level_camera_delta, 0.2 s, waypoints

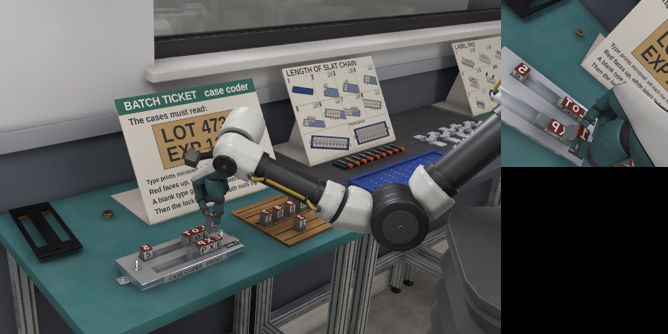R -53 537 1025, 12 99 -4, -64 11 76, 5, tips 15 33 124, 15 61 125, 7 45 63, -10 43 56, -22 42 51. Base. Camera 637, 2 38 92, 100 -5 0

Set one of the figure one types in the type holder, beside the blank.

R459505473505498490495t502519493i503482494m500500500r500501500l501499501 B500500500
